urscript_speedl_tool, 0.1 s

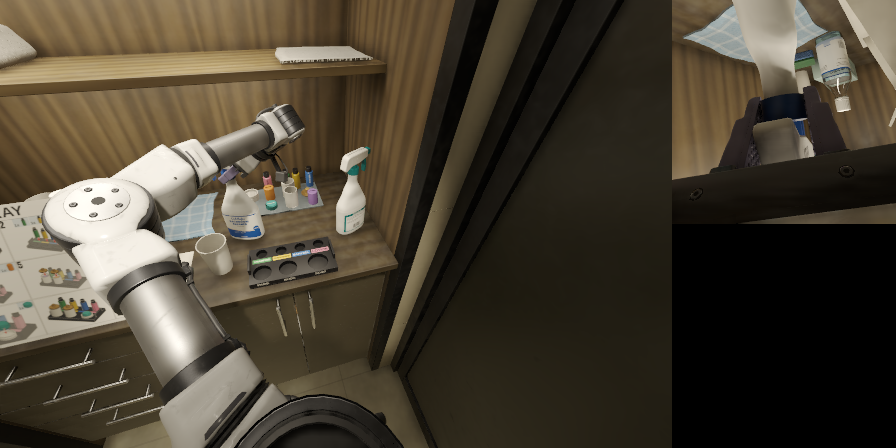R -282 335 567, -78 62 11, -14 1 -99, 32. Base. Camera 647, 0 67 74, 100 0 0

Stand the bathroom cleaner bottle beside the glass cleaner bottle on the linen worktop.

speedl(in_tool([0.087, 0.017, -0.168, 0.38, -0.06, 0.36]), a=5)
rq_move(198)
set_base([0.000, 0.000, 0.00])
